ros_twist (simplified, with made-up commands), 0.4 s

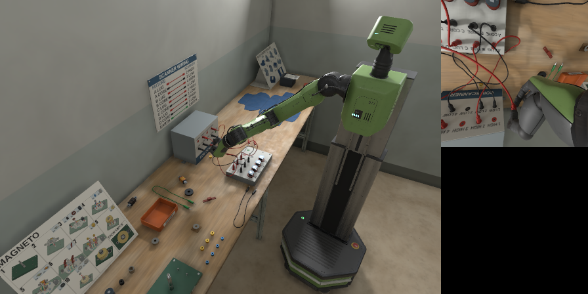R 417 -586 195, -23 -95 -22, 44 10 -89, 1, tips 18 35 106, 19 57 108, 7 45 63, -10 43 56. Base. Camera 1285 166 1059, -62 -50 -61, -62 79 -1

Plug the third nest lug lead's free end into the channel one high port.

twist: {linear: {x: -0.084, y: -0.124, z: -0.086}, angular: {x: 0.14, y: 0.32, z: -0.48}}
gripper: {position: 0.000}
thumb: {thumb_x: 0.000, thumb_y: 0.000, thumb_z: 0.000}
index: {index_x: 0.000, index_y: 0.000, index_z: 0.000}
middle: {middle_x: 0.000, middle_y: 0.000, middle_z: 0.000}
ring: {ring_x: 0.000, ring_y: 0.000, ring_z: 0.000}
cmd_vel: {linear: {x: 0.000, y: 0.000}, angular: {z: 0.000}}
